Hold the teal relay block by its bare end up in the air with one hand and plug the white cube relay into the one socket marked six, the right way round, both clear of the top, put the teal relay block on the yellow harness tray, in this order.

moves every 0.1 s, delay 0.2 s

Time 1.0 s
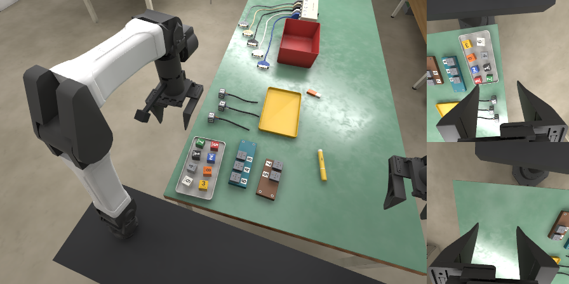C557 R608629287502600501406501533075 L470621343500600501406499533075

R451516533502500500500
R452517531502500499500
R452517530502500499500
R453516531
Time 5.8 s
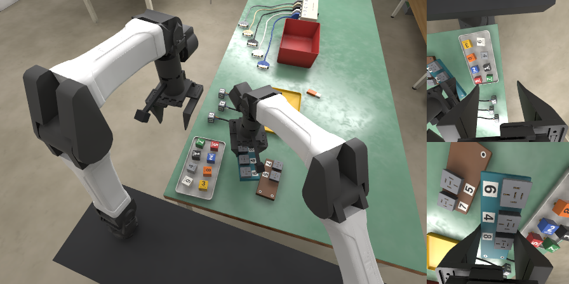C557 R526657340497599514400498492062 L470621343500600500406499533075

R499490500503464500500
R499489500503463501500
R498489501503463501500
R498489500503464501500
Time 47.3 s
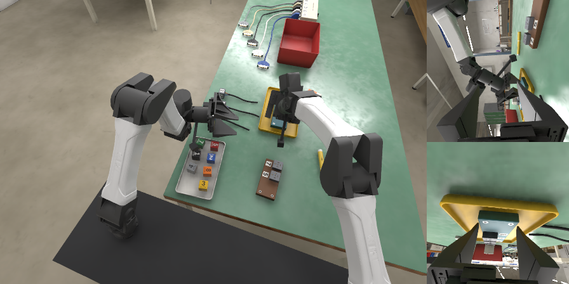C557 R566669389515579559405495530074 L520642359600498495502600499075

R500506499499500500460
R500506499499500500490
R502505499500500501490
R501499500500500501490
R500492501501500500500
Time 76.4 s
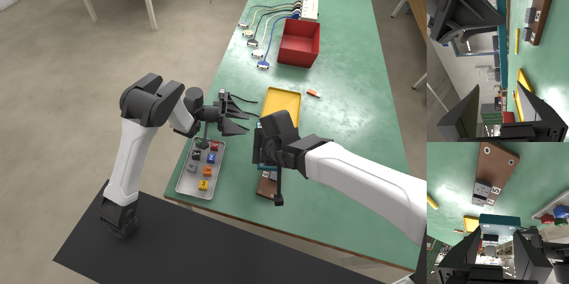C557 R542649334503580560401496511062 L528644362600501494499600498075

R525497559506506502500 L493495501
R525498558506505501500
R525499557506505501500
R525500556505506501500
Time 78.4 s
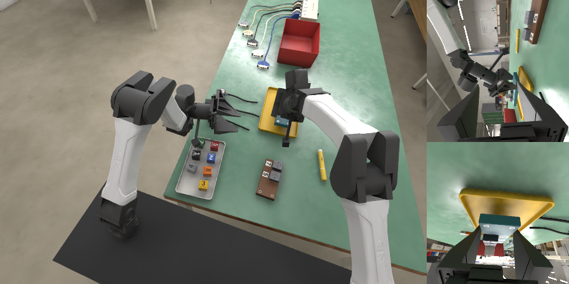C557 R567664386514579560405494530062 L522642362600501494499600498075

R499503509503500500500
R497501506502499500500
R499504502501500500500
R498505501
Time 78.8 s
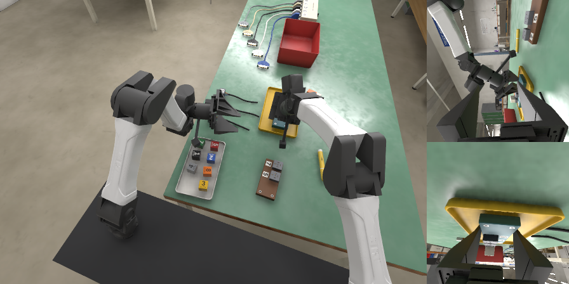C557 R567670388514579560405494530062 L522642362600501494499600498075

hold
hold
R499506500499500500513
hold
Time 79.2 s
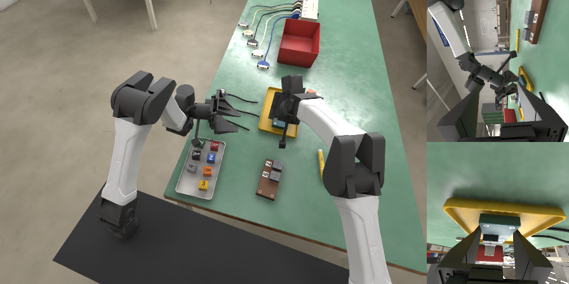C557 R567670388514579560405494530062 L522642362600501494499600498075

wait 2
R499501499
R499493496
R498483491
R500470485
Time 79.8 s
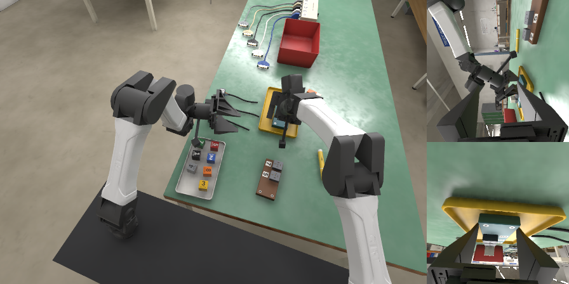C557 R567670389514579560405495530075 L522642362600501494499600498075

R500460481
R500457475
R501462471
R502470472
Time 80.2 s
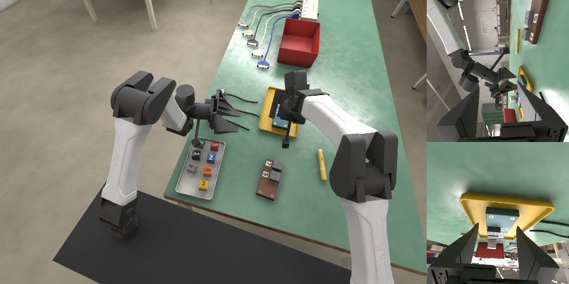C557 R567662383514579559405495530075 L522642362600501494499600498075

R502478478
R501485484500500500500
R499489490
R499493495
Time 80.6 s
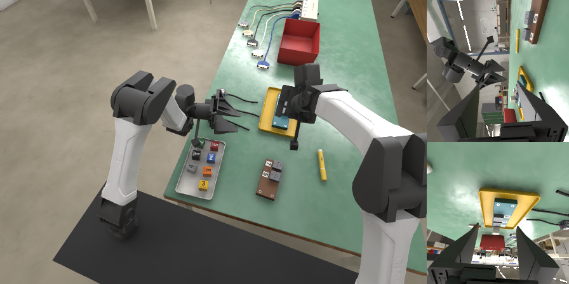C557 R568649374514579560405495530075 L522642362600501494499600498075

hold
hold
hold
hold
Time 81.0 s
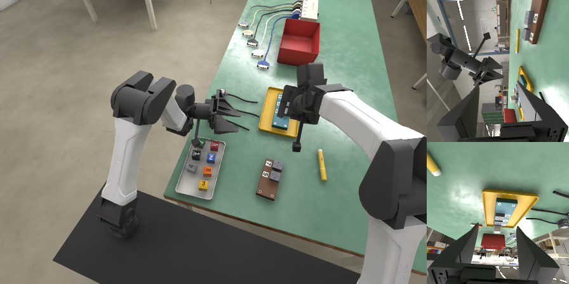C557 R568647371514579560405495530075 L522642362600501494499600498075

hold
hold
hold
hold
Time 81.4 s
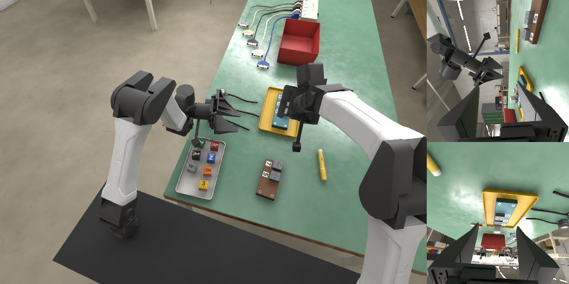C557 R568648371514579559405495530075 L522642362600501494499600498075

hold
hold
hold
hold
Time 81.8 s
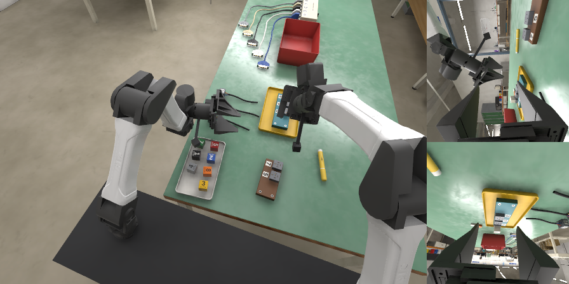C557 R568648371514579559405495530075 L522642362600501494499600498075

done
